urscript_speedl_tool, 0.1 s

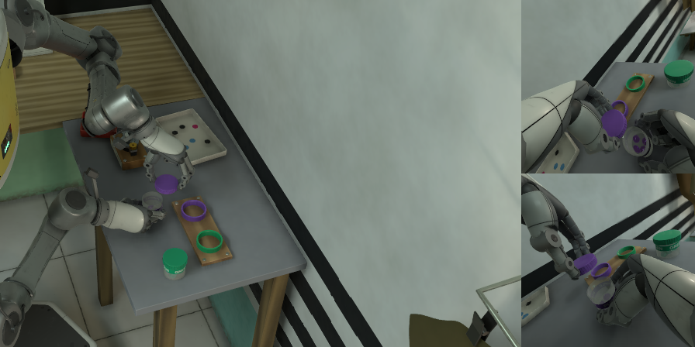R -116 1337 1299, 38 53 76, 89 0 -45, 30, tips 13 17 134, 16 79 135, 7 48 69, -11 46 61. L -82 1256 1318, 0 100 -1, -100 0 6, 51, tips 13 -15 134, 25 -83 136, 7 -82 135, -11 -46 61. Camera 2162, 8 67 74, 99 -12 0

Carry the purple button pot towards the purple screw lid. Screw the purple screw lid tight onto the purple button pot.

speedl(in_tool([0.000, 0.000, 0.000, 0.02, 0.31, -0.04]), a=5) # right
rq_move(216) # right
set_thumb([0.000, 0.000, 0.000]) # right
set_index([0.000, 0.000, 0.000]) # right
set_middle([0.000, 0.000, 0.000]) # right
set_ring([0.000, 0.000, 0.000]) # right
speedl(in_tool([0.048, 0.024, -0.006, -0.01, 0.03, -0.36]), a=5) # left
rq_move(167) # left
set_thumb([0.000, 0.000, 0.000]) # left
set_index([0.000, 0.000, 0.000]) # left
set_middle([0.000, 0.000, 0.000]) # left
set_ring([0.000, 0.000, 0.000]) # left
